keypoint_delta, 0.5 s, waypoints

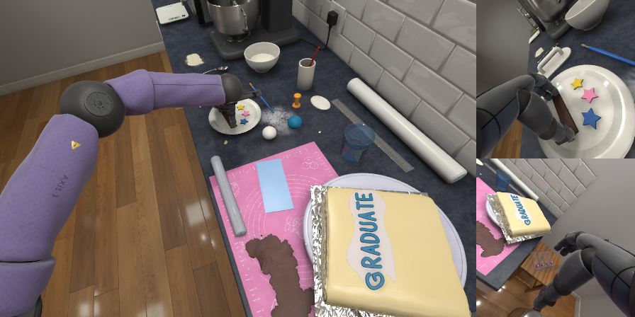R 42 340 -113, 0 100 0, 95 0 32, 83, tips 17 -11 104, 26 92 107, 7 92 107. L -92 543 571, -1 100 1, 42 2 -91, 66, tips 17 0 106, 26 -81 107, 7 -81 107. Camera 566, -9 80 59, 99 11 0

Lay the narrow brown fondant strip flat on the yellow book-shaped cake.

R500500500 L500503501499498503505500495t499496500i500505500m500505500
